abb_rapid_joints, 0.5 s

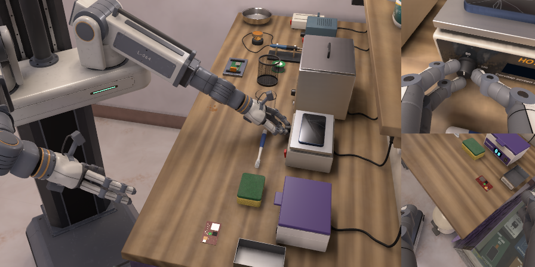R joints 3 91 80 50 -89 -17, 566 -10 203, 7 77 -64, 96 12 24, 126, tips 0 -75 146, 12 74 147, -12 74 147. L joints 43 64 4 -52 -15 148, 438 600 30, 45 69 -57, 83 -55 -1, 8, tips 0 12 144, 12 -18 147, -12 -9 145. Torso joints 695. Camera 1246 -174 852, -69 39 -61, 51 86 -1
T_ROB_R: MoveAbsJ [3.2,90.5,79.7,50.4,-89.0,-16.7], vmax, fine, tool0;
T_ROB_R: g_MoveTo 126.1;
T_ROB_R: Set_thumb [0.0,-74.9,145.6];
T_ROB_R: Set_index [11.5,73.6,146.7];
T_ROB_R: Set_middle [-11.5,73.6,146.7];
T_ROB_L: MoveAbsJ [43.1,64.0,4.0,-52.0,-14.7,148.1], vmax, fine, tool0;
T_ROB_L: g_MoveTo 8.4;
T_ROB_L: Set_thumb [0.0,12.0,144.4];
T_ROB_L: Set_index [11.5,-17.5,146.5];
T_ROB_L: Set_middle [-11.5,-9.4,145.0];
Set_torso [695.1];

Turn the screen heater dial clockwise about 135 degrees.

T_ROB_L: MoveAbsJ [34.7,60.2,24.8,-89.4,-33.0,167.4], vmax, fine, tool0;
T_ROB_L: g_MoveTo 0.0;
T_ROB_L: Set_thumb [0.0,-12.1,131.4];
T_ROB_L: Set_index [11.5,5.5,136.5];
T_ROB_L: Set_middle [-11.5,4.6,139.0];
